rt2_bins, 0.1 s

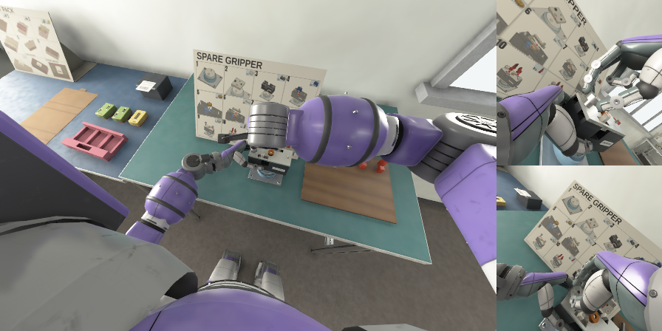R 378 78 990, -1 1 -100, 97 26 0, 18, tips 16 31 124, 24 62 125, 6 65 125, -10 43 56. L 379 46 920, -3 -98 -19, -100 4 -1, 50, tips 16 -14 124, 21 -79 126, 4 -79 125, -12 -78 122. Base. Head 15 61. Camera 84 17 1403, 47 13 -87, 26 -97 0

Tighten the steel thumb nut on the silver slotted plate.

0 128 128 128 128 128 87 245 128 125 129 129 130 129 128 130 129 128 128 128 128 128 128 128 128 128 161 128 128 128 128 128 128 128 128 128 128 128 128 128 128 128 128 128
